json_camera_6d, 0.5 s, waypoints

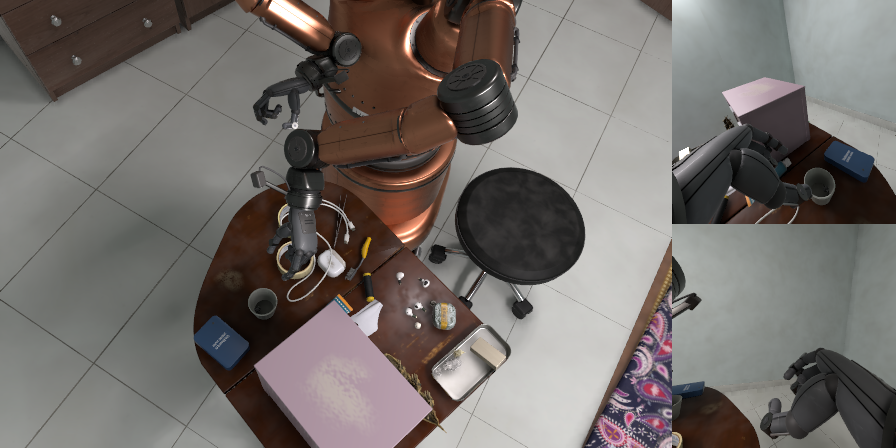R -125 -193 1137, -22 97 13, -92 -16 -35, 18, tips 13 18 90, 14 61 91, 5 36 62, -9 34 55. L -104 70 1033, -54 62 57, -48 -78 39, 31, tips 13 -9 105, 12 -69 105, 6 -36 62, -8 -34 56. Camera 1111, 4 -46 -89
{"right": {"position": [-0.125, -0.193, 1.137], "rotation": [0.322, 0.199, -0.925, -0.922, -0.156, -0.355], "gripper": 0.018, "thumb": [0.013, 0.018, 0.090], "index": [0.014, 0.061, 0.091], "middle": [0.005, 0.036, 0.062], "ring": [-0.009, 0.034, 0.055]}, "left": {"position": [-0.104, 0.070, 1.033], "rotation": [-0.688, 0.058, -0.724, -0.480, -0.784, 0.393], "gripper": 0.031, "thumb": [0.013, -0.009, 0.105], "index": [0.012, -0.069, 0.105], "middle": [0.006, -0.036, 0.062], "ring": [-0.008, -0.034, 0.056]}}

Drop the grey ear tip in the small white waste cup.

{"right": {"position": [-0.125, -0.193, 1.137], "rotation": [0.322, 0.200, -0.925, -0.922, -0.156, -0.355], "gripper": 0.018, "thumb": [0.013, 0.017, 0.090], "index": [0.014, 0.061, 0.091], "middle": [0.005, 0.036, 0.062], "ring": [-0.009, 0.034, 0.055]}, "left": {"position": [-0.093, 0.051, 1.025], "rotation": [-0.689, 0.059, -0.723, -0.479, -0.785, 0.393], "gripper": 0.032, "thumb": [0.013, -0.009, 0.105], "index": [0.013, -0.070, 0.105], "middle": [0.006, -0.036, 0.062], "ring": [-0.008, -0.034, 0.056]}}
